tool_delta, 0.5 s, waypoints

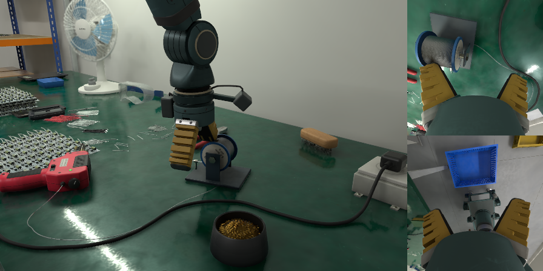R -206 34 -223, 0 100 0, -71 0 -71, 87. L -16 231 564, 2 100 5, -37 6 -93, 87. Camera 1048, 0 33 94, 100 1 0

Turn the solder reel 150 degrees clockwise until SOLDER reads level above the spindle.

R500500500 L526501498499500501499
